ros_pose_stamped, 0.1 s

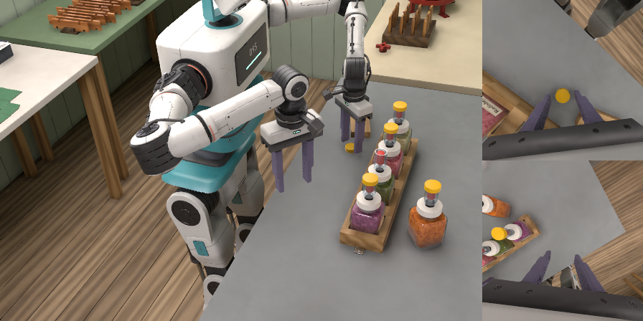R 368 -300 238, 0 0 -100, -66 -75 0, 60. L 380 169 25, 0 0 -100, -75 66 0, 60. Base. Camera 744 -1269 1096, -37 71 -61, 91 41 -8
right_pose: {position: {x: 0.3676, y: -0.2996, z: 0.2377}, orientation: {x: -0.935, y: 0.354, z: -0.001, w: 0.002}}
right_gripper: {position: 0.0597}
left_pose: {position: {x: 0.3802, y: 0.1694, z: 0.0248}, orientation: {x: 0.415, y: -0.910, z: -0.002, w: 0.001}}
left_gripper: {position: 0.0598}
base: {forward: 0.0000, left: 0.0000, turn_left: 0.000}

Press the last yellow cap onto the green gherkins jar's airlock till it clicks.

right_pose: {position: {x: 0.3675, y: -0.2995, z: 0.2373}, orientation: {x: -0.935, y: 0.354, z: -0.001, w: 0.001}}
left_pose: {position: {x: 0.3802, y: 0.1694, z: 0.0158}, orientation: {x: 0.415, y: -0.910, z: -0.002, w: 0.000}}
base: {forward: -0.0001, left: 0.0000, turn_left: 0.000}
